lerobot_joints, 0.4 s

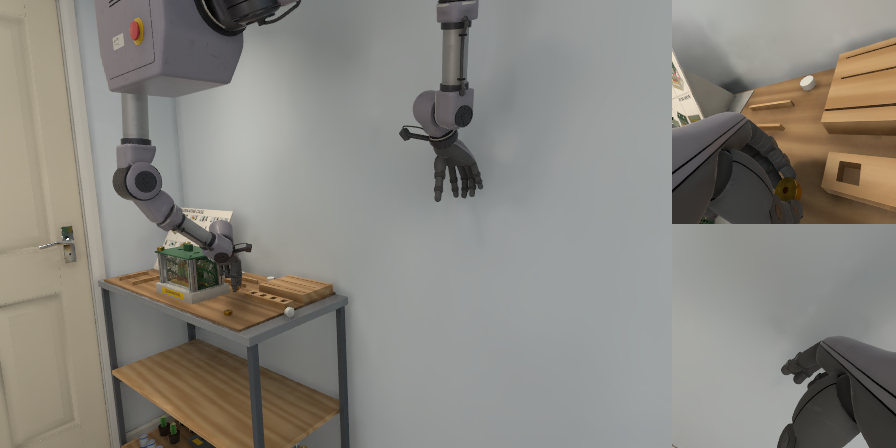R joints -65 130 103 -25 -22 154, 487 -386 366, 0 0 -100, 100 0 0, 96, tips 15 -12 123, 26 105 124, 5 106 125, -16 106 122, -40 102 103. L joints -11 -1 63 -50 -35 83, 339 321 52, 0 0 -100, -70 -72 0, 19, tips 15 -30 124, 22 -64 125, 5 -63 125, -11 -41 62, -27 -38 56. Torso joints 785. Base. Camera -472 -864 453, 74 66 -14, 66 -75 -4
{"right_j1.pos": -65.0, "right_j2.pos": 129.8, "right_j3.pos": 102.8, "right_j4.pos": -24.8, "right_j5.pos": -22.4, "right_j6.pos": 153.5, "right_grip.pos": 100, "right_thumb_x.pos": 15.0, "right_thumb_y.pos": -12.1, "right_thumb_z.pos": 123.1, "right_index_x.pos": 25.9, "right_index_y.pos": 105.4, "right_index_z.pos": 124.4, "right_middle_x.pos": 5.0, "right_middle_y.pos": 106.3, "right_middle_z.pos": 125.3, "right_ring_x.pos": -16.1, "right_ring_y.pos": 106.2, "right_ring_z.pos": 121.7, "right_little_x.pos": -39.7, "right_little_y.pos": 102.0, "right_little_z.pos": 103.2, "left_j1.pos": -11.4, "left_j2.pos": -0.7, "left_j3.pos": 63.3, "left_j4.pos": -49.9, "left_j5.pos": -34.8, "left_j6.pos": 83.2, "left_grip.pos": 19, "left_thumb_x.pos": 14.7, "left_thumb_y.pos": -29.8, "left_thumb_z.pos": 123.9, "left_index_x.pos": 21.9, "left_index_y.pos": -63.5, "left_index_z.pos": 125.3, "left_middle_x.pos": 5.0, "left_middle_y.pos": -63.2, "left_middle_z.pos": 125.2, "left_ring_x.pos": -11.4, "left_ring_y.pos": -40.6, "left_ring_z.pos": 61.5, "left_little_x.pos": -27.1, "left_little_y.pos": -37.6, "left_little_z.pos": 56.0, "t1.pos": 785.5, "forward.pos": 0.0, "left.pos": 0.0, "turn_left.pos": 0.0}

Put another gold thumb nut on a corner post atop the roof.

{"right_j1.pos": -65.0, "right_j2.pos": 129.8, "right_j3.pos": 102.8, "right_j4.pos": -24.7, "right_j5.pos": -22.4, "right_j6.pos": 153.5, "right_grip.pos": 100, "right_thumb_x.pos": 15.0, "right_thumb_y.pos": -12.0, "right_thumb_z.pos": 123.1, "right_index_x.pos": 25.9, "right_index_y.pos": 105.4, "right_index_z.pos": 124.4, "right_middle_x.pos": 5.0, "right_middle_y.pos": 106.3, "right_middle_z.pos": 125.3, "right_ring_x.pos": -16.1, "right_ring_y.pos": 106.2, "right_ring_z.pos": 121.8, "right_little_x.pos": -39.7, "right_little_y.pos": 102.0, "right_little_z.pos": 103.2, "left_j1.pos": -12.6, "left_j2.pos": -1.1, "left_j3.pos": 67.4, "left_j4.pos": -47.4, "left_j5.pos": -36.8, "left_j6.pos": 79.7, "left_grip.pos": 4, "left_thumb_x.pos": 16.5, "left_thumb_y.pos": -43.6, "left_thumb_z.pos": 120.0, "left_index_x.pos": 20.9, "left_index_y.pos": -56.2, "left_index_z.pos": 123.4, "left_middle_x.pos": 5.0, "left_middle_y.pos": -56.0, "left_middle_z.pos": 122.3, "left_ring_x.pos": -11.5, "left_ring_y.pos": -41.6, "left_ring_z.pos": 57.1, "left_little_x.pos": -27.1, "left_little_y.pos": -38.6, "left_little_z.pos": 52.7, "t1.pos": 785.5, "forward.pos": 0.1, "left.pos": 0.0, "turn_left.pos": 0.0}
